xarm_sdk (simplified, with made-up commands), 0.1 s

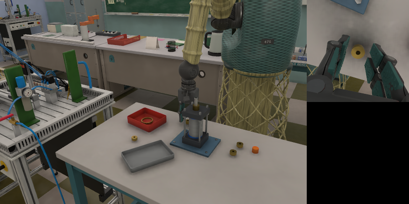R 559 -369 31, 0 -1 -100, -30 -95 1, 41. Base. Camera 1600 -281 607, -88 -21 -43, -21 98 -5
arm.set_servo_cartesian([559.0, -368.7, 30.9, 179.6, -0.1, -17.5])
arm.set_gripper_position(313)
base.move(0.0, 0.0, 0.0)

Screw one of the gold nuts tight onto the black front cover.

arm.set_servo_cartesian([558.8, -368.6, 24.2, 179.6, -0.2, -17.5])
base.move(-0.1, 0.0, 0.0)
